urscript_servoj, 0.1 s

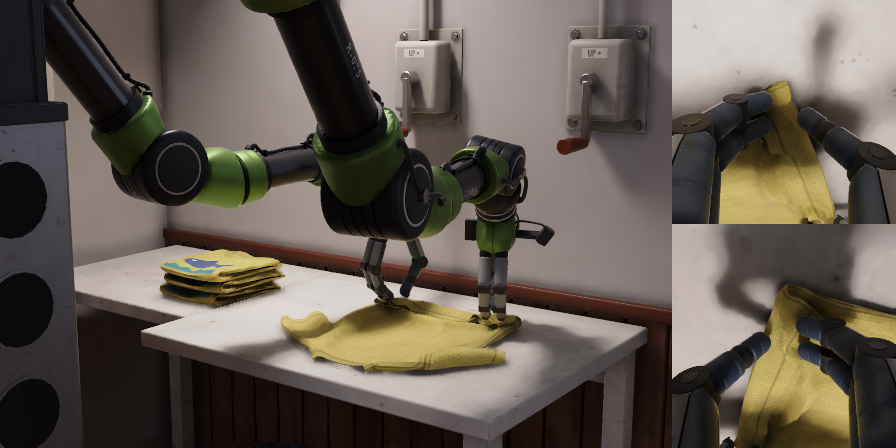R joints -9 29 66 12 -56 162, 700 -102 35, 0 0 -100, -91 -41 0, 20, tips 0 -19 146, 12 18 147, -12 18 146. L joints -11 30 65 10 -55 164, 700 85 34, 0 0 -100, 91 -41 0, 20, tips 0 20 146, 12 -18 147, -12 -17 147. Torso joints 616. Base. Camera -561 -830 431, 76 62 -18, 63 -77 -1
servoj([-0.1615, 0.5033, 1.1555, 0.2024, -0.9795, 2.8261]) # right
rq_move(214) # right
set_thumb([0.000, -0.019, 0.146]) # right
set_index([0.012, 0.018, 0.147]) # right
set_middle([-0.012, 0.018, 0.146]) # right
servoj([-0.1896, 0.5168, 1.1308, 0.1812, -0.9662, 2.8640]) # left
rq_move(215) # left
set_thumb([0.000, 0.020, 0.146]) # left
set_index([0.012, -0.018, 0.147]) # left
set_middle([-0.012, -0.017, 0.147]) # left
set_torso([0.616])
set_base([0.000, 0.000, 0.0000])

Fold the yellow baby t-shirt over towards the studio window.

servoj([-0.1623, 0.5166, 1.1342, 0.2028, -0.9713, 2.8252]) # right
rq_move(201) # right
set_thumb([0.000, -0.022, 0.145]) # right
set_index([0.012, 0.021, 0.146]) # right
set_middle([-0.012, 0.022, 0.146]) # right
servoj([-0.1903, 0.5269, 1.1173, 0.1813, -0.9624, 2.8638]) # left
rq_move(204) # left
set_thumb([0.000, 0.022, 0.145]) # left
set_index([0.012, -0.021, 0.146]) # left
set_middle([-0.012, -0.021, 0.146]) # left
set_base([0.000, 0.000, -0.0001])
